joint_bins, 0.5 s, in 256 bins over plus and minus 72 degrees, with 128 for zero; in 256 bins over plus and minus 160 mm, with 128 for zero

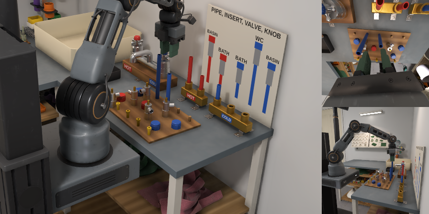R joints -24 30 84 0 63 13, 532 213 978, 5 2 -100, 21 -98 -1, 28. Torso joints 450. Base. Camera -546 -1057 1667, 56 67 -48, 79 -62 5

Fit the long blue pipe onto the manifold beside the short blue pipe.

121 136 117 129 135 130 76 128 128 128 128
